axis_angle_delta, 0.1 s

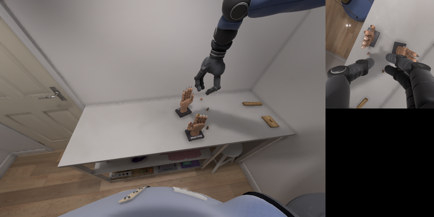R 622 -216 1229, -1 1 -100, 80 59 0, 24, tips 0 -24 177, 15 23 178, -15 23 178. Base. Camera 134 -4 1608, 67 3 -75, 4 -100 0

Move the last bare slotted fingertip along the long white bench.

position: 5.1 -2.3 -0.7; rotation: -0.35 -0.30 0.89 1.2; gripper: 2.2; thumb: 0.0 0.1 0.0; index: 0.0 -0.1 0.0; middle: 0.0 0.0 0.0
base: 0.0 0.0 0.0
